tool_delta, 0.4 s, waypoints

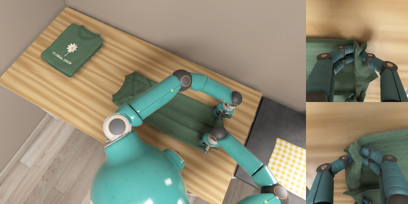R 298 1139 224, 1 100 0, -87 1 50, 6, tips 0 -11 142, 12 12 144, -12 12 144. L 390 1139 396, 0 100 1, 87 0 -50, 7, tips 0 12 143, 12 -13 144, -12 -12 145. Base. Camera 1958, 0 92 39, 100 0 0

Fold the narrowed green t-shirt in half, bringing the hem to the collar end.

R500505502500500500494t500515493i500487495m500488496 L501496501500500500493t500487494i500510496m500511496 B500500500
